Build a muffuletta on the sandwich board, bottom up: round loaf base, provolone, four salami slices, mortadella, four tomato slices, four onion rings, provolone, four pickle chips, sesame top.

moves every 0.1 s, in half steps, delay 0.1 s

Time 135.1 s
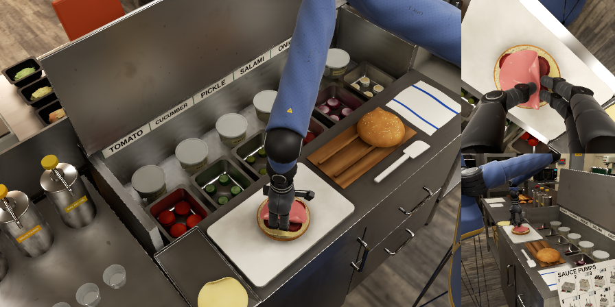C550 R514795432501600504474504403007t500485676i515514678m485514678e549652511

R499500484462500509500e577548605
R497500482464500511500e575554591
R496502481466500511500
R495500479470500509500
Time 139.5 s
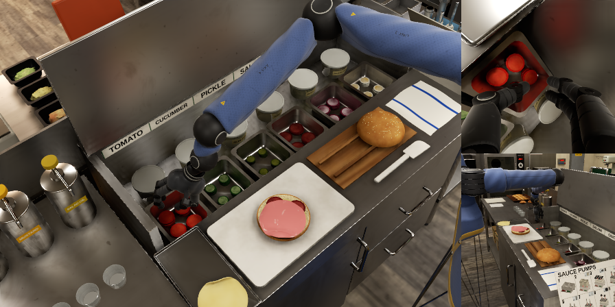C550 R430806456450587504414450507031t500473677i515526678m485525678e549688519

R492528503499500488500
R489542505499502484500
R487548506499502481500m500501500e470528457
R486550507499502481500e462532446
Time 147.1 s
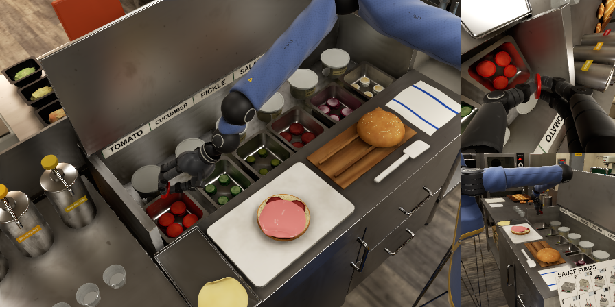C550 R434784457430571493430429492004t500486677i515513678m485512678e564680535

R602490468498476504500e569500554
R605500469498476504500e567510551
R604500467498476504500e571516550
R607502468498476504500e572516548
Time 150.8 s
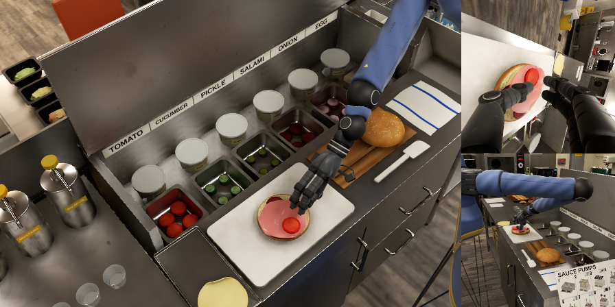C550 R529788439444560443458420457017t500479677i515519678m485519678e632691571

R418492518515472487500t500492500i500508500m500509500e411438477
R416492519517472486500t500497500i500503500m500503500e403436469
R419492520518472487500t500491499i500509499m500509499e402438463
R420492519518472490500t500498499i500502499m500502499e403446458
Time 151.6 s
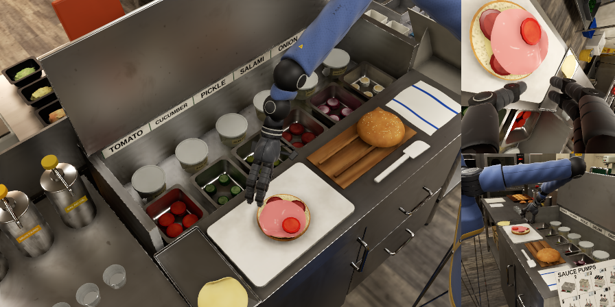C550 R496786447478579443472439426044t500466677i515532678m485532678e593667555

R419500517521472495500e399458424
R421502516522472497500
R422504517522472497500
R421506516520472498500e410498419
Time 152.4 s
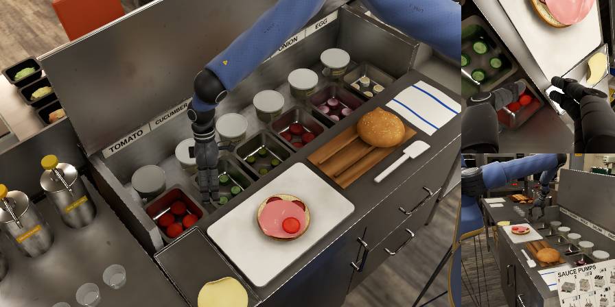C550 R461791455503593465507464407047t500464677i515534678m485534678e554657520

R425560515521472505500e426566410
R430564515521474505500e432576413
R437562514519476506500e441578414
R443556513516478506500e450574420
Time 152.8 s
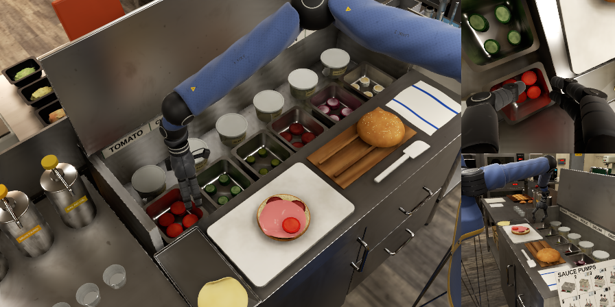C550 R444803459507597478528477407047t500464677i515534678m485534678e538669501

R455544509513484505500e461570437
R472530505511490505500e475550454
R490518502508494504500
R498504501
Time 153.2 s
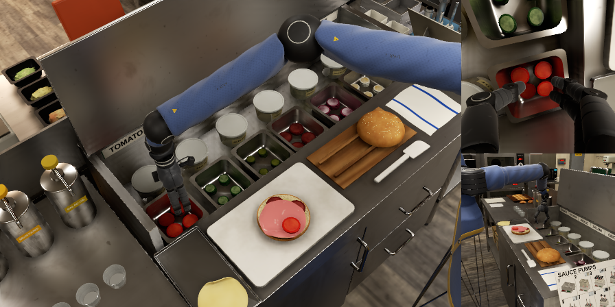C550 R434813461506599487540486409047t500464677i515534678m485534678e531681488

hold
hold
hold
hold
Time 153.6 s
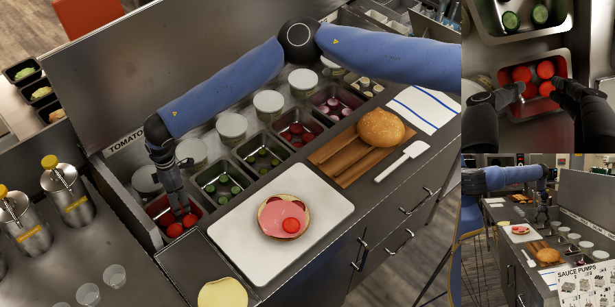C550 R433813462505599489541488410047t500464677i515534678m485534678e531681487

hold
R503498498
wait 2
R502498499
hold
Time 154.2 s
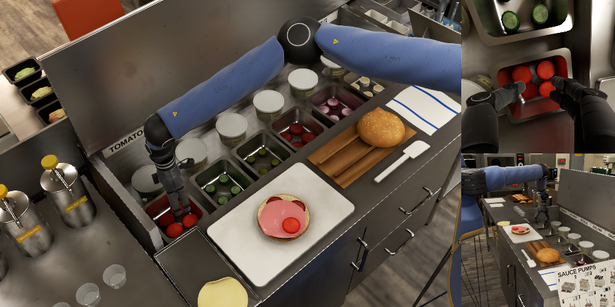C550 R434814462505599489541488410047t500464677i515534678m485534678e531681487

R503500498
R511514502
R517530507500498500500
R522540511
R522540511500498500500e502542510
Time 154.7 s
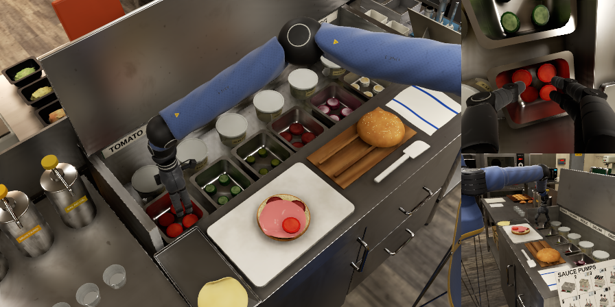C550 R435817463505599489541488410047t500464677i515534678m485534678e532683489

R516532506500498500500e501542504
R508522502500498500500e499536496
R506520498e494534492
R502514499
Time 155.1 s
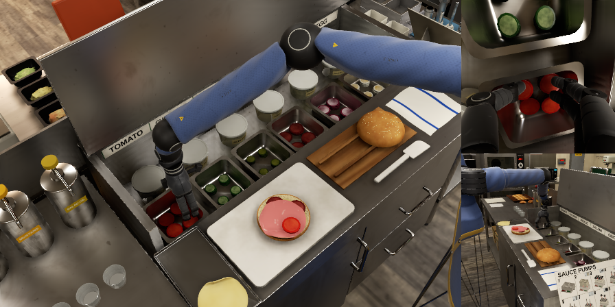C550 R438825465505599489543488410047t500464677i515534678m485534678e533690492

R501510497
R499502496
R498500490
R495500486
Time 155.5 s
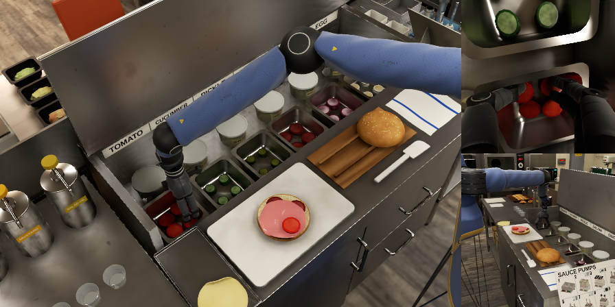C550 R438827465505599489543488410047t500465677i515534678m485534678e533692491

R491500484
R491500484
R493500486
R495498489
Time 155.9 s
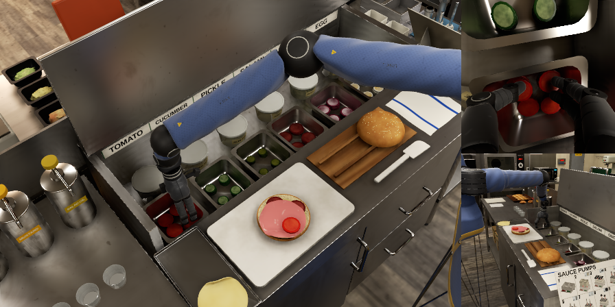C550 R436828462505599489543488410047t500465676i515534678m485534678e532693488

R500496493
R503494498t500499500
R504492499
R506490501
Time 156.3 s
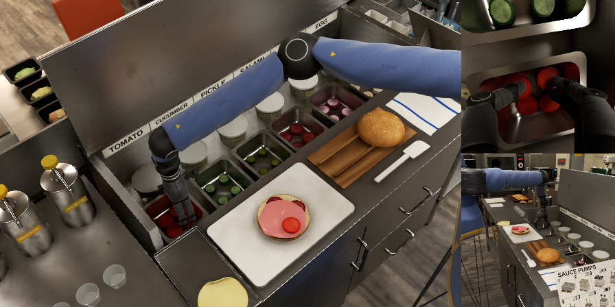C550 R436827461505599489543488410047t500464676i515534678m485534678e531693487

R510490508
R516492513
R516494513
R513496508
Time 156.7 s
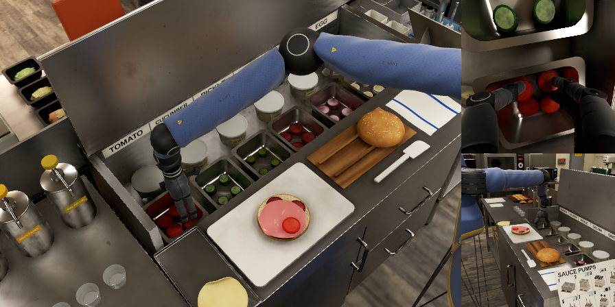C550 R437826463505599489543488410047t500464676i515534678m485534678e532691491

hold
R503498498
hold
hold
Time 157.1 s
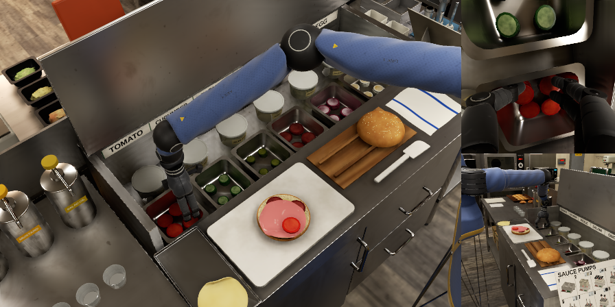C550 R439826465505599489543488410047t500464676i515534678m485534678e533691493

hold
R502500499
R502504499
R503506498
R503506498
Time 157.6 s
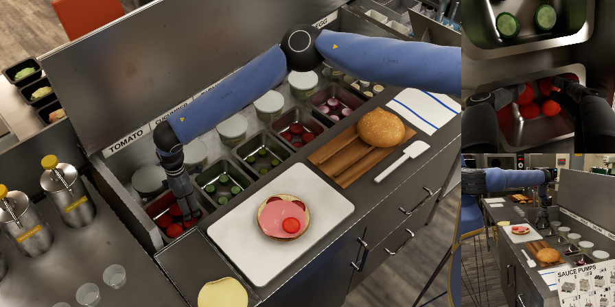C550 R439826465505599489543488411047t500464676i515534678m485534678e533691492

R502504499
R499500496
R497500492
R495500489t500500501
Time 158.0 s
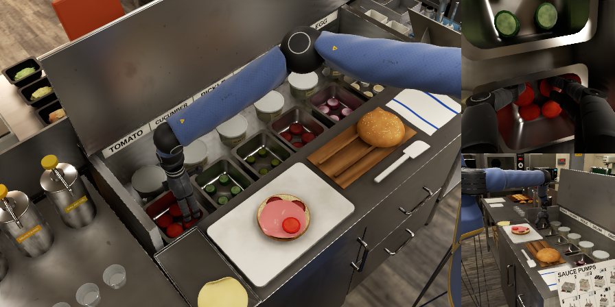C550 R439827465505599489543488410047t500464676i515534678m485534678e533692492

R496500488
R495498486
R496498488
R496498491t500499500
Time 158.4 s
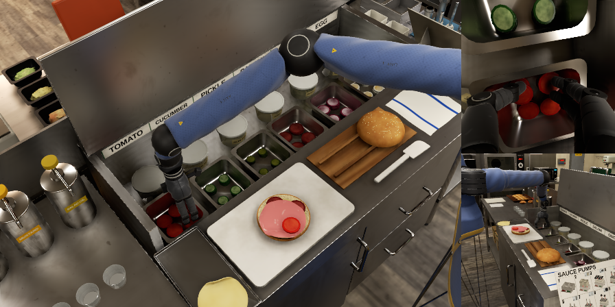C550 R437827463505599489543488410046t500465677i515534678m485534678e532693490

R499498496
R503496498t500498500
R504492499
R506490501
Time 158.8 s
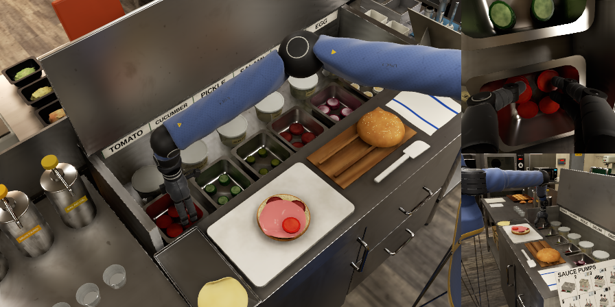C550 R437827462505599489543488410047t500465677i515534678m485534678e532693489

R508490504
R511492509t500501500
R511494509
R508496504
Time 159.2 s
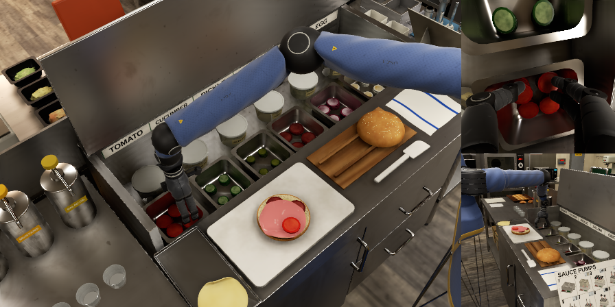C550 R438826463505599489543488410048t500464677i515534678m485534678e533692491

hold
R503498498
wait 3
R502500499
R500504500
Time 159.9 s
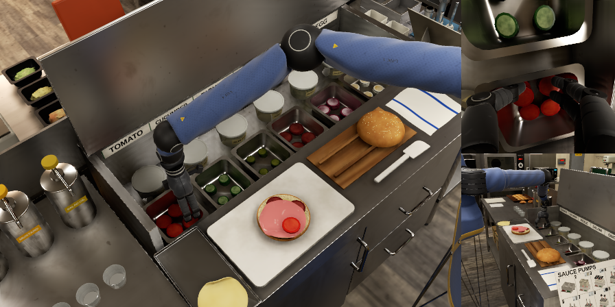C550 R439826464505599489543488410047t500464677i515534678m485534678e533691493

R500506500
R502504499
R502502499
R502500496t500499500
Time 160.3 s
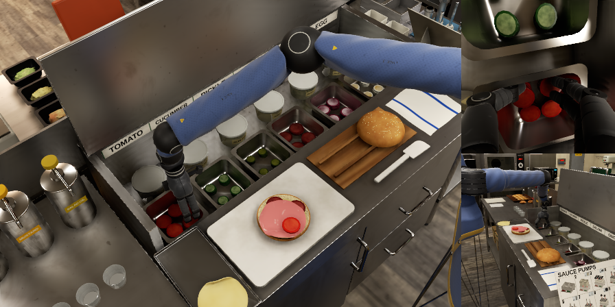C550 R439827465505599489543488411047t500465677i515534678m485534678e533692492

R500498493
R498498490
R496496491
R496496491
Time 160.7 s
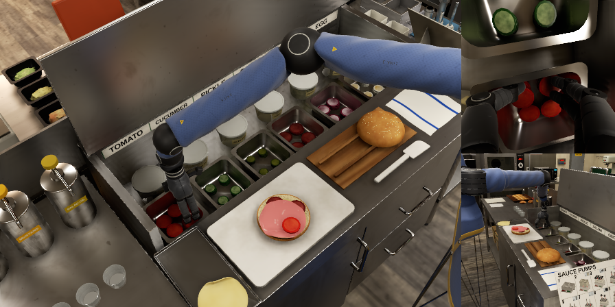C550 R438828464505599489543488410048t500464677i515534678m485534678e533693491

R496496491
hold
R502496496
R503494498
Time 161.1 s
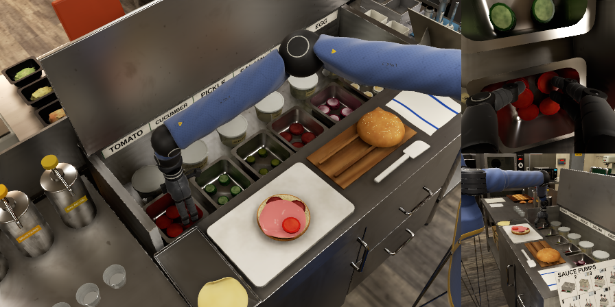C550 R437828462505599489543488410048t500464677i515534678m485534678e532693490

R503490498
R504488499
R506490505
R508494509
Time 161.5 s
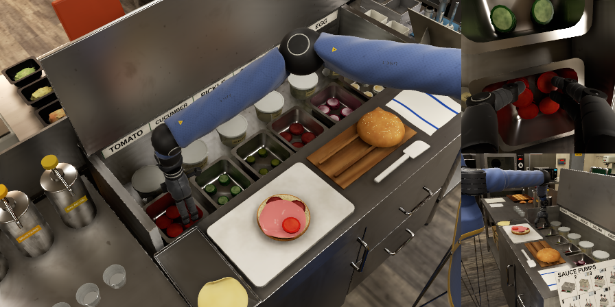C550 R438826463505599489543488410048t500464677i515534678m485534678e533692491

R509496506
R507496503
hold
hold
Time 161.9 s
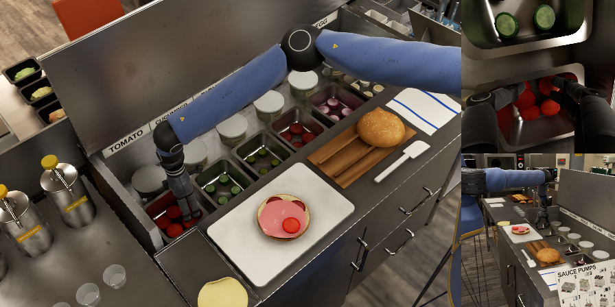C550 R439826464505599489543488410048t500464677i515534678m485534678e533691493

hold
hold
R499500498
R498504501
R500508500
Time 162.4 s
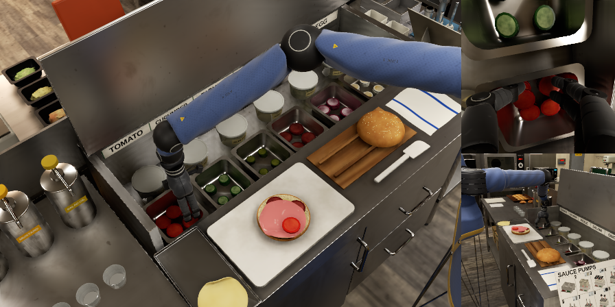C550 R439826464505599489543488410048t500464677i515534678m485534678e533692493

R502510499
R502508499t500501500
R501504497
R499500496
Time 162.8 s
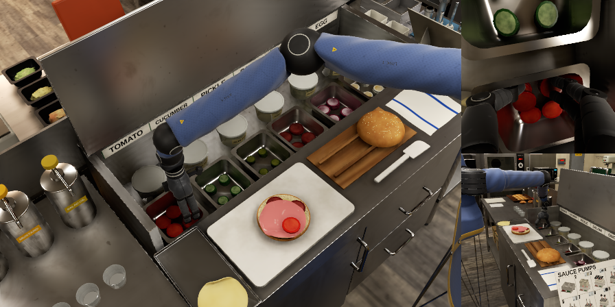C550 R438829465505599489543488411047t500464677i515534678m485534678e533694492

R499498496
R498498494
R498498494
R498498494
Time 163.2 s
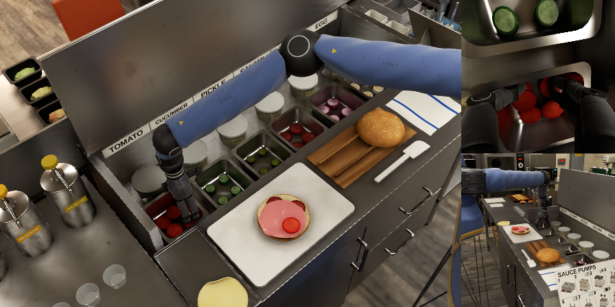C550 R438829464505599489543488410047t500465677i515534678m485534678e533694491

R497498495
R495498493t500499500
R496498491
R494498487
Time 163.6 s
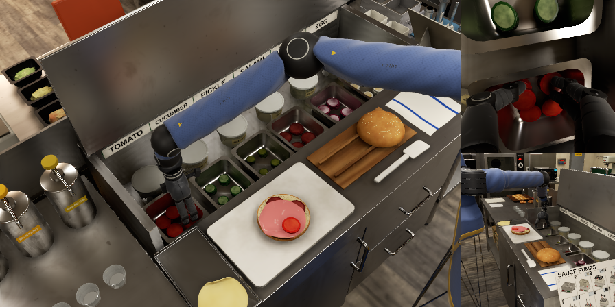C550 R437829463505599489543488410047t500465677i515534678m485534678e532695489

R491498487
R490498485
R490498485
R489498484
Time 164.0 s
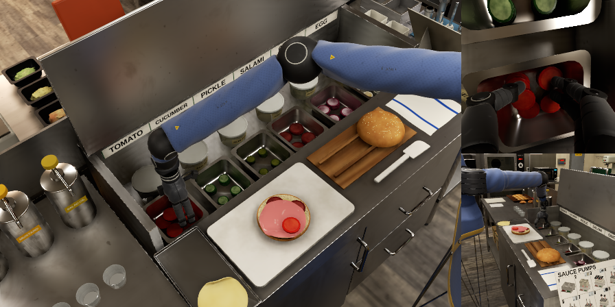C550 R435829461505599489543488410047t500464677i515534678m485534678e531695486

R489498484
R489498484
R488498486
R492498488
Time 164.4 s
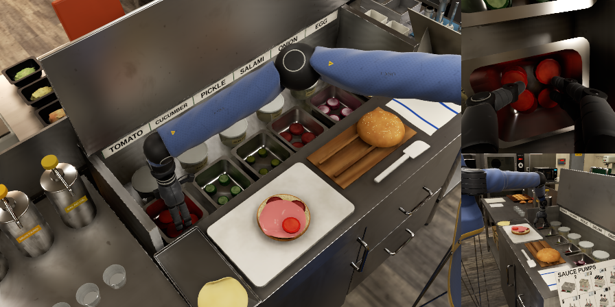C550 R432829458505599489543488410047t500464677i515534678m485534678e529697481

R497498492
hold
hold
hold
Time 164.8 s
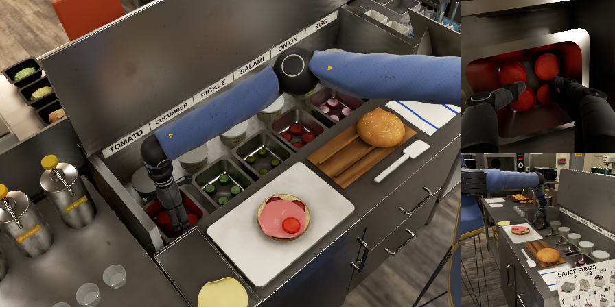C550 R430829457505599489543488410047t500464677i515534678m485534678e528698478

R503488501t500501500
R504476502e497486495
R507462503496500498500
R509454499493502497500t500501500i500499500m500499500
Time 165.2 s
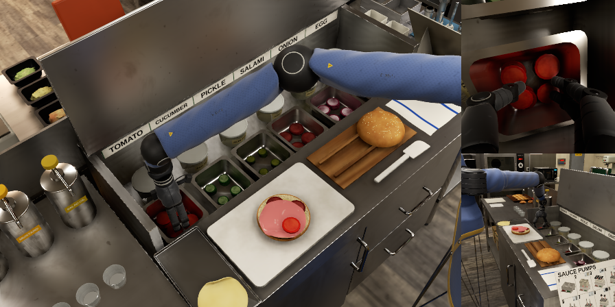C550 R431827457505599489543488410047t500465677i515534678m485534678e528695479

R505460497489510495500
R501470494487516495500
R498478494485520493500t500502500i500498500m500498500
R499478496487522495500i500498500m500498500
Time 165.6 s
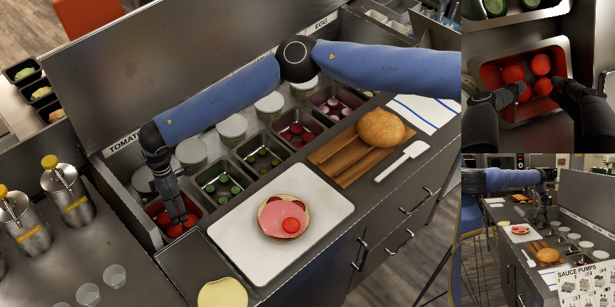C550 R431819457507598481537480409045t500465677i515533678m485533678e529692483

R498478494485522496500t500502500
R499476496485522496500t500502500i500498500m500498500
R500476493486520497500t500502500
R501478494484520499500t500503500i500497500m500497500
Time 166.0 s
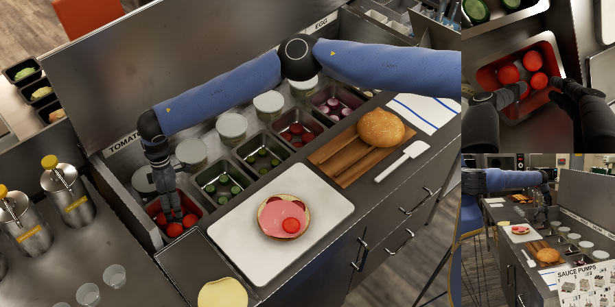C550 R430814456507595470520469407041t500468677i515531678m485531678e531694487

R501480494484522499500m500498500
R500480493484522499500t500502500i500497500m500497500
R500478493486520500500t500502500
R501478494486520500500i500498500
